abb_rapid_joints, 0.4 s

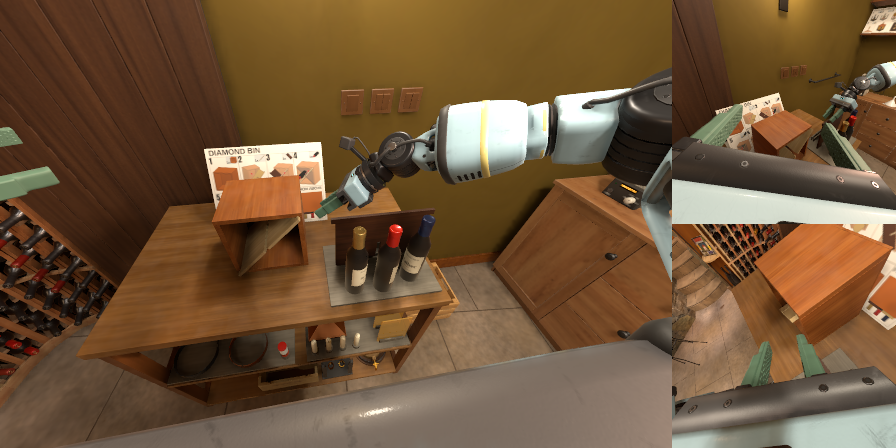R joints 124 32 -127 94 -26 28 -45, 529 -47 279, 17 73 -66, 92 -36 -17, 36. L joints 32 52 24 122 -83 65 -23, 437 343 484, 73 -68 -11, -69 -71 -18, 110. Torso joints 505. Base. Camera 111 -13 616, 72 -11 -68, -15 -99 0
T_ROB_R: MoveAbsJ [124.2,31.6,-126.6,93.8,-25.6,27.8,-45.3], vmax, fine, tool0;
T_ROB_R: g_MoveTo 35.8;
T_ROB_L: MoveAbsJ [31.7,52.1,23.9,121.7,-83.2,65.4,-23.2], vmax, fine, tool0;
T_ROB_L: g_MoveTo 110.0;
Set_torso [505.2];
Set_base [0.0,0.0,0.0];

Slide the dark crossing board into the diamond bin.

T_ROB_R: MoveAbsJ [123.1,36.2,-125.2,82.0,-32.7,50.6,-60.9], vmax, fine, tool0;
Set_base [-0.1,0.1,0.0];
